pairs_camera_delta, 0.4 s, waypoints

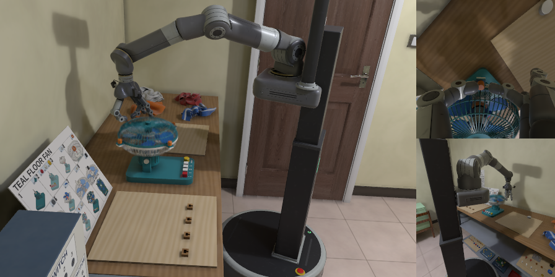R -344 -87 1577, -1 89 46, 69 -33 65, 18, tips 0 -26 158, 30 102 174, 0 16 159, -30 95 176. Base. Camera 805, 6 -91 -42

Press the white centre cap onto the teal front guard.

position x=-4 y=-10 z=+128 rotation rx=-0.2 ry=+0.1 rz=+0.1 grip=+31 thumb thumb_x=+0 thumb_y=-12 thumb_z=+1 index index_x=+0 index_y=+22 index_z=-16 middle middle_x=+0 middle_y=+18 middle_z=+1 ring ring_x=+0 ring_y=+28 ring_z=-19 | base forward=+0 left=+0 turn_left=+0.0
